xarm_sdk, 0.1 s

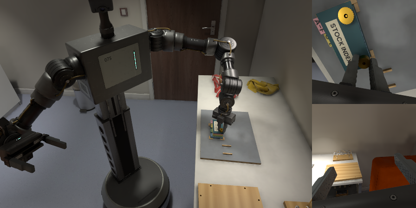R 433 -450 1304, 87 49 -7, 49 -83 27, 110. L 494 356 922, 0 0 -100, 99 14 0, 21. Base. Camera 974 -445 1778, -64 48 -60, 64 77 -7
right.set_servo_cartesian([433.1, -449.8, 1304.0, 104.5, -73.8, 105.6])
right.set_gripper_position(850)
left.set_servo_cartesian([493.8, 356.4, 922.4, 180.0, 0.0, 98.3])
left.set_gripper_position(159)
base.move(0.0, 0.0, 0.0)

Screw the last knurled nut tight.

right.set_servo_cartesian([433.2, -449.8, 1304.1, 104.6, -73.8, 105.5])
left.set_servo_cartesian([493.9, 356.3, 922.5, 180.0, 0.0, 66.3])
left.set_gripper_position(82)
